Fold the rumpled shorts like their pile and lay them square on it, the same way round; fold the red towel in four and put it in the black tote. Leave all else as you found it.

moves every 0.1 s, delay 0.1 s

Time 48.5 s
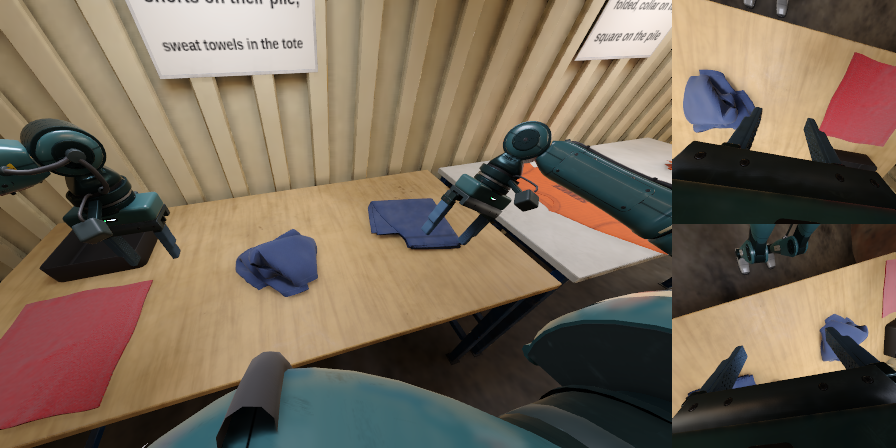C542 R557588342457588481414453480110e621554290 L414582325500600500403500474060e376528261 E485542

R442534516496497499500e462520539
R441532515497498496500e458515538
R442529513499498494500e456509536
R444527511501498492500e454504533
R449524511503498491500e455499529
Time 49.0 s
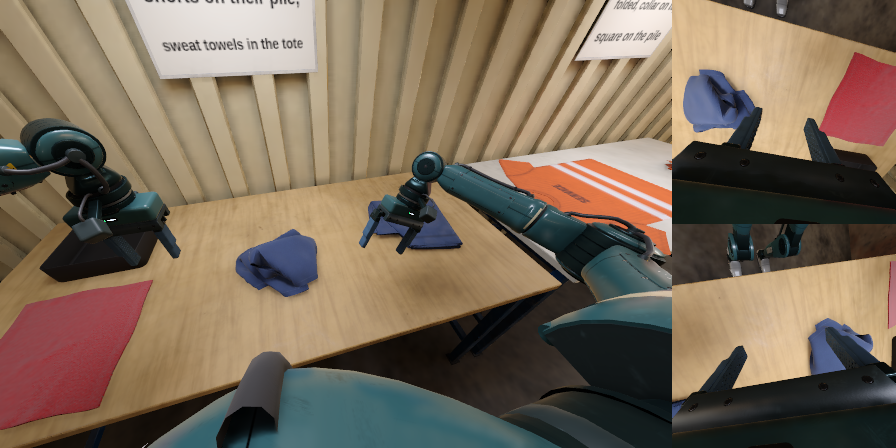C542 R525605349463588471414456476110e600564312 L414582325500600500403500474060e376528261 E485542

R453520510505498490500e455495526
R458517510507498490500e457491522
R463513509508497490500e459489518
R469510510509497490500e461487515
R473507510510498490500e466487511
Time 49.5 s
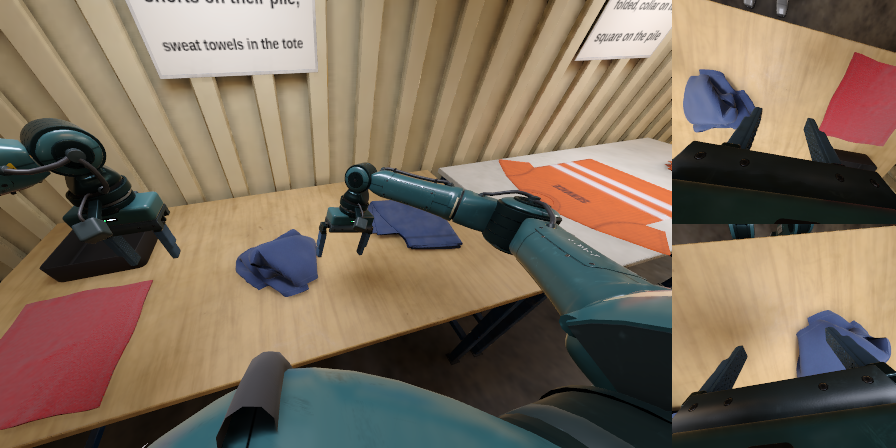C542 R501615355481596479408475468110e575561325 L414582325500600501403500474060e376528261 E485542

R478504510510498492500e470487509
R482502509509498493500e475488506
R486501509508498494500e479489504
R489500508507499496500e483492503
R493499505505499497500e491494501
